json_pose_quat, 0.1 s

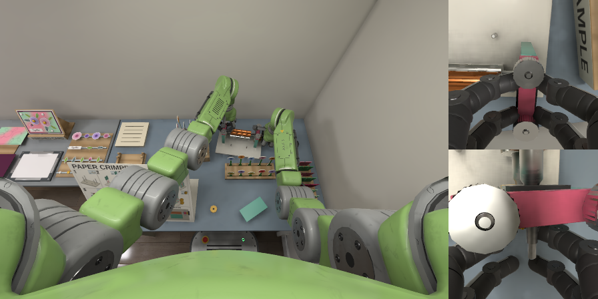R 582 -213 48, 25 3 -97, 96 -16 24, 9, tips 19 -12 147, 18 12 147, -18 12 146, -18 -12 146. L 617 -7 103, 1 1 -100, 16 99 1, 9, tips 19 16 146, 18 -9 145, -18 -10 145, -18 16 146. Base. Head 0 62. Camera 98 -3 850, 47 0 -88, 0 -100 0
{"right": {"position": [0.582, -0.213, 0.048], "rotation": [0.071, 0.753, 0.646, 0.103], "gripper": 0.009, "thumb": [0.019, -0.012, 0.147], "index": [0.018, 0.012, 0.147], "middle": [-0.018, 0.012, 0.146], "ring": [-0.018, -0.012, 0.146]}, "left": {"position": [0.617, -0.007, 0.103], "rotation": [0.005, 0.078, 0.997, 0.006], "gripper": 0.009, "thumb": [0.019, 0.016, 0.146], "index": [0.018, -0.009, 0.145], "middle": [-0.018, -0.010, 0.145], "ring": [-0.018, 0.016, 0.146]}, "base": [0.000, 0.000, 0.000], "head": [0.000, 1.081]}

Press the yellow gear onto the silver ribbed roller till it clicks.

{"right": {"position": [0.581, -0.220, 0.048], "rotation": [0.069, 0.753, 0.646, 0.105], "gripper": 0.011, "thumb": [0.021, -0.013, 0.147], "index": [0.018, 0.013, 0.147]}, "left": {"position": [0.618, -0.004, 0.103], "rotation": [0.002, 0.081, 0.997, -0.001], "gripper": 0.000, "thumb": [0.018, -0.023, 0.121], "index": [0.018, 0.034, 0.108], "middle": [-0.018, 0.035, 0.107], "ring": [-0.018, -0.036, 0.106]}}
